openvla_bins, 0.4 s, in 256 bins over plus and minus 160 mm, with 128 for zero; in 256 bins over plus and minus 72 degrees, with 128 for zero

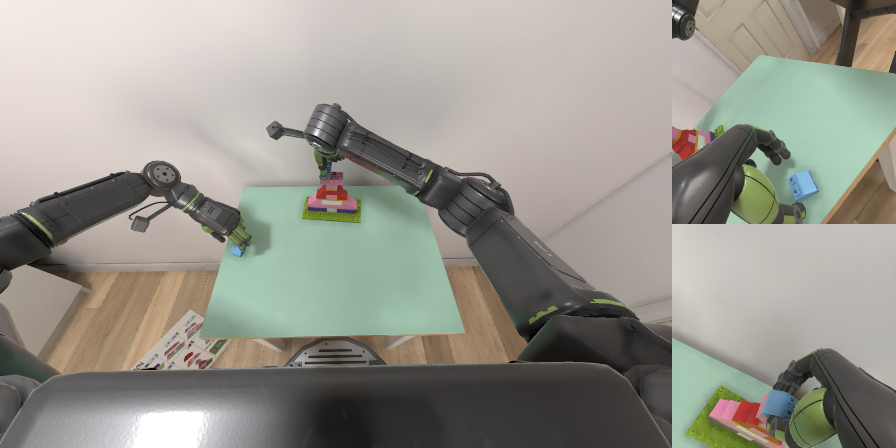R -30 -149 615, -4 55 84, 10 -83 55, 26, tips 15 25 124, 24 65 126, 6 66 125, -10 43 55, -22 41 51. L -288 50 622, 1 57 82, -96 -23 17, 54, tips 15 -12 124, 24 -81 125, 7 -82 125, -10 -41 66, -21 -39 59. Base. Head -1 55. Camera 1343, 0 -57 -82

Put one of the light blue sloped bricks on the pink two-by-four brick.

129 127 129 128 128 128 29 128 128 128 128 127 127 127 127 127 128 128 128 128 128 128 128 128 128 128 128 128 144 128 128 128 128 128 128 128 128 128 128 128 128 128 128 128 128 128 128 128 128
